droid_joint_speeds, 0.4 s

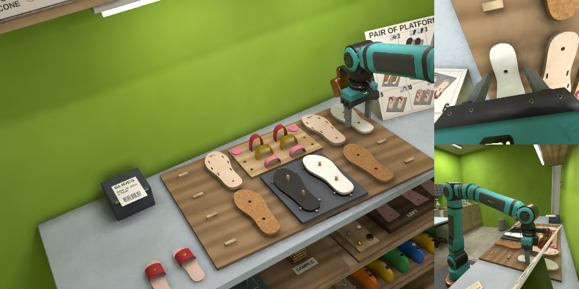R joints 26 8 100 0 71 -9, 662 -293 863, 0 0 -100, 29 96 0, 72. Camera 15 870 1746, 62 -53 -58, -71 -69 -13

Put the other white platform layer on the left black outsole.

[0.00, 0.01, 0.02, 0.00, -0.02, 0.00, 0.34]
